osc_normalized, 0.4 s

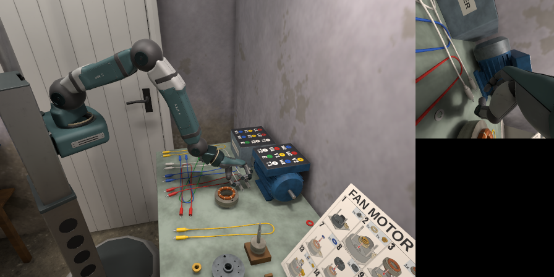R 468 -487 32, 0 -52 -85, 90 -37 23, 8, tips 18 31 107, 18 64 108, 6 43 74. Base. Camera -112 -967 657, 56 67 -49, 75 -66 -3

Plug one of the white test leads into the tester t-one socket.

[0.015, 0.039, -0.004, -0.197, 0.078, 0.149, 0.83, 0.000, 0.000, 0.000, 0.000, 0.000, 0.000, 0.000, 0.000, 0.000, 0.000, 0.000, 0.000]
